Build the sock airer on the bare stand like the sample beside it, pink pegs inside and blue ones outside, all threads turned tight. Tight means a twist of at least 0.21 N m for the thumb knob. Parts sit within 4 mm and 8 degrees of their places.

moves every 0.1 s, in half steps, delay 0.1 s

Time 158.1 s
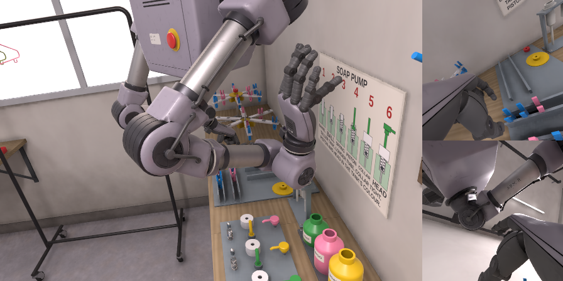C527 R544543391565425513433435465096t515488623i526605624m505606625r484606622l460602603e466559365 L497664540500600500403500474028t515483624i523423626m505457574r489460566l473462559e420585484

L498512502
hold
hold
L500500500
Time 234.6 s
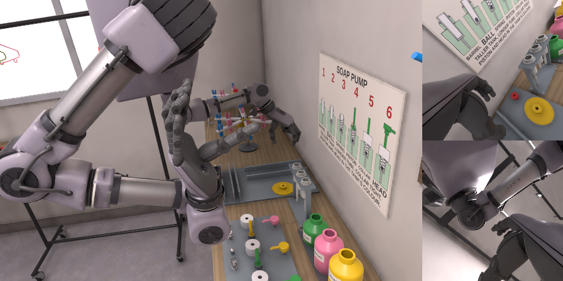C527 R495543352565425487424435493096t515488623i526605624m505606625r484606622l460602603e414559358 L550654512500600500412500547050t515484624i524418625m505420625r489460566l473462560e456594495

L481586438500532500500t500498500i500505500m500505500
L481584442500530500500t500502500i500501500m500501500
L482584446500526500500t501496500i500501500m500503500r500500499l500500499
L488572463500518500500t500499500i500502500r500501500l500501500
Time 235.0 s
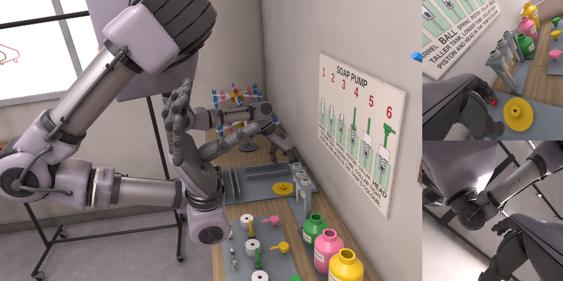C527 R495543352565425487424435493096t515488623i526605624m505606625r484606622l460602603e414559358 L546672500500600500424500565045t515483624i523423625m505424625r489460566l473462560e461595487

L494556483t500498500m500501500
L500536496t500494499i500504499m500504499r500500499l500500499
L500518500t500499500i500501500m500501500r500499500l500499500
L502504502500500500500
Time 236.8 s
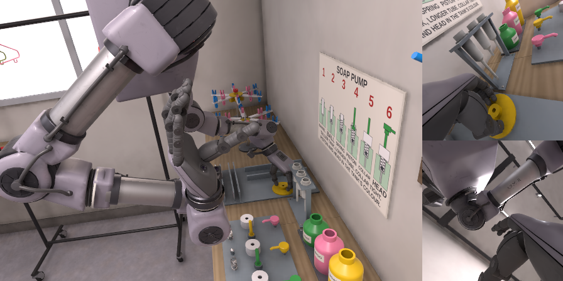C527 R495543352565425487424435493096t515488623i526605624m505606625r484606622l460602603e414559358 L545684498500600500426500568034t515478625i523428625m505429625r489460566l473462560e467594487

Lt500489500i499511500m500511500
Lt500495499i500503499m500502499l500500499
Lt501490497i500505498m500504498r500500497l500500497
Lt501486496i500505498m500505498
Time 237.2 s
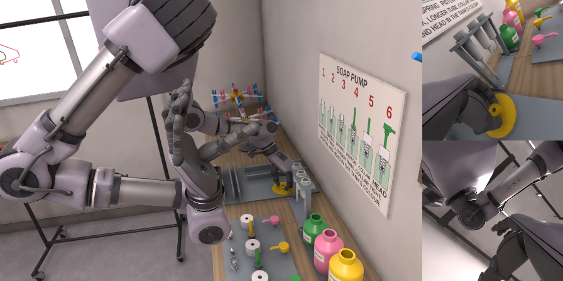C527 R495543352565425487424435493096t515488623i526605624m505606625r484606622l460602603e414559358 L545684498500600500426500568023t515472624i522434625m505434624r489460565l473462559e467594487

Lr500500497
Li500506499r500500497l500500498
Li499507499m500506498r500500497l500500498
L500498500r500500497l500500498
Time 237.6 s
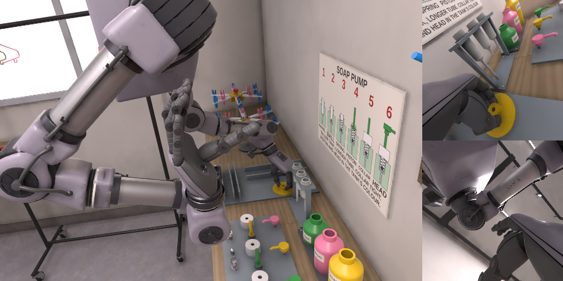C527 R495543352565425487424435493096t515488623i526605624m505606625r484606622l460602603e414559358 L545684498500600500426500568020t515471624i522435625m505435625r489460561l473462556e467594487

L498480500r500500497l500500498
L498460502
L500442518500492500500t501492498i500504498m500504498r500499497l500499498
L501434542500478500500l500499498
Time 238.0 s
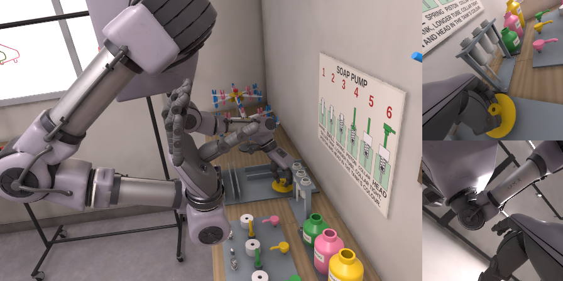C527 R495543352565425487424435493096t515488623i526605624m505606625r484606622l460602603e414559358 L545675500500600500424500565021t515471624i522435625m505435625r488459557l473462553e462595487

L501434576500462500500t501491498i500504499
L501436600500448500500t501490497i500505499m500505498r500499499l500499498
L503438612500442500500t502488497i500506499m500506498r500498499
L503438616500440500500l500499499
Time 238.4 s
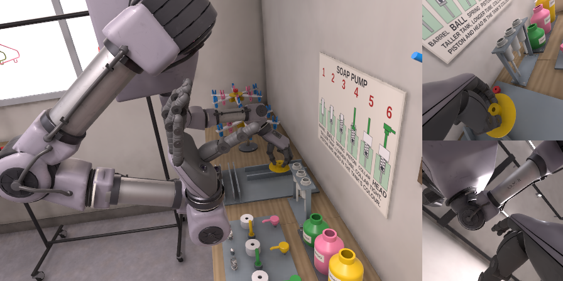C527 R495543352565425487424435493096t515488623i526605624m505606625r484606622l460602603e414559357 L545662521499600500405499533020t515471624i522435625m505435624r488457556l472461551e453593497

L501440615500442500500t502487497i499507498l500499500
L501438615500440500500t501490497i500506498l500499500
L497438613500440498500t501488497
L489440612500440500500i499507499
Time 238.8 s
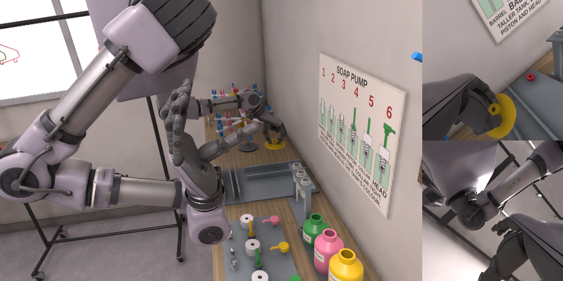C527 R495543352565425487424435493096t515488623i526605624m505606625r484606622l460602603e414559357 L545651542500600499400500496020t515471624i522435625m505436624r488457556l472460551e449589509

L475440612500440500500m500506498
L462440611500440500500
L456442608502440500500
L456444606502440500500
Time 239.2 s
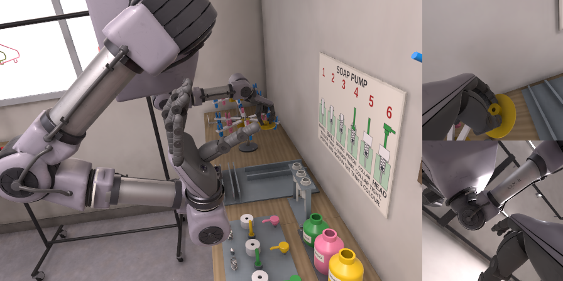C527 R495543352565425487424435493096t515488623i526605624m505606625r484606622l460602603e414559357 L538638565500600499411500455020t515471624i522436626m505436624r488457556l472460551e442582522

L452450608500438500500
L446464609500440500500
L443486603500442500500
L442506593500448500500
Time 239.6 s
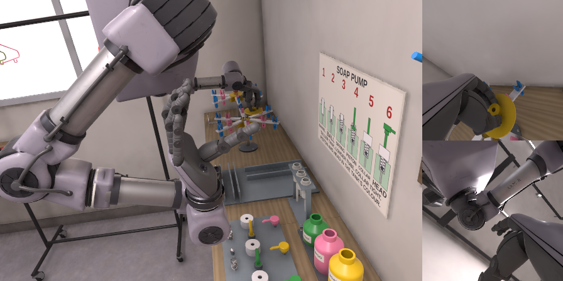C527 R495543352565425487424435493096t515488623i526605624m505606625r484606622l460602603e414559357 L528630588500600499438500421020t515471624i522436626m505436624r488457556l472460551e438572534

L459526561500464502500
L476536533500480502500
L493530511500492500500
Lt501490497i500505498m500505498
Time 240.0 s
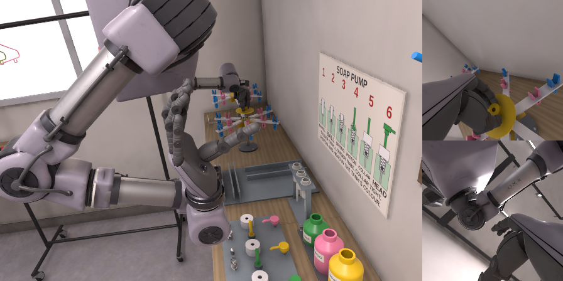C527 R495543352565425487424435493096t515488623i526605624m505606625r484606622l460602603e414559358 L522636596500600499453499412020t515471624i522436626m505436625r488457556l472460551e440573534

L500504500t501492498i500504498m500504499
hold
hold
hold
